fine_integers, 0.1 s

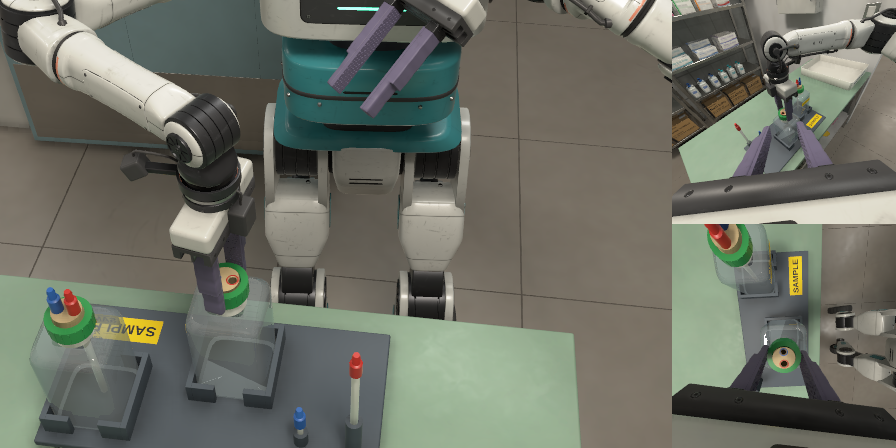R 506 -178 211, 0 0 -100, -96 28 0, 57. L 359 -22 399, 56 -60 -57, -73 -68 0, 48. Camera 1167 -20 1088, -66 -2 -75, -3 100 0
50635,-17788,21125,18816,-25152,13,5660,35890,-2153,39946,22923,-9900,11960,4779

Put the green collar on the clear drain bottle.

50632,-17786,21025,18596,-25315,13,6761,35902,-2170,39937,22925,-9901,11955,4779
